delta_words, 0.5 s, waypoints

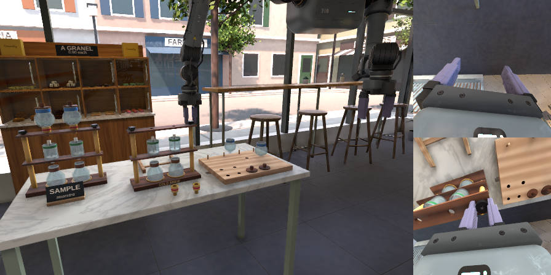R -76 198 1071, 0 100 0, 94 0 34, 26. L 602 149 865, 0 100 0, 98 0 21, 94. Base. Camera 1181, 0 25 97, 100 2 0

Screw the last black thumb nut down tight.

R right 0 cw 1 open 15 B500500500
